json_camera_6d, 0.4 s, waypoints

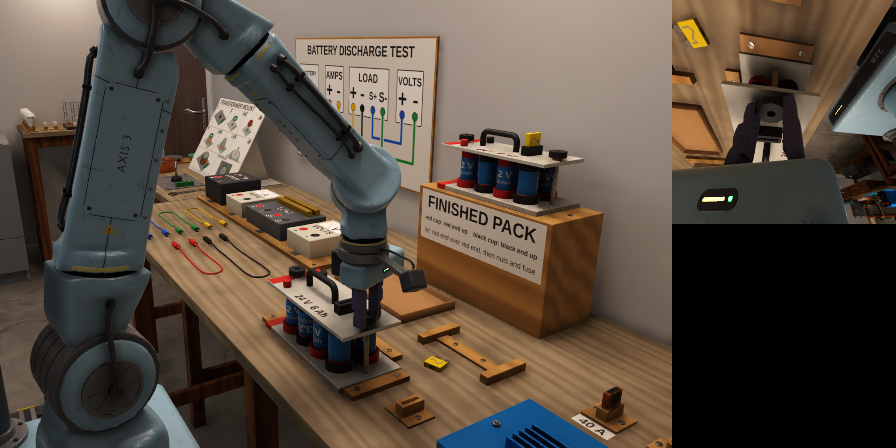R 36 130 813, 0 95 30, -60 24 -76, 26. Camera 467, 0 -96 -29
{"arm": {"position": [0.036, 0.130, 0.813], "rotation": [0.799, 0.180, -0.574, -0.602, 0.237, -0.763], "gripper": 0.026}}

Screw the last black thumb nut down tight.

{"arm": {"position": [0.031, 0.127, 0.822], "rotation": [0.129, 0.291, -0.948, -0.992, 0.039, -0.123], "gripper": 0.020}}
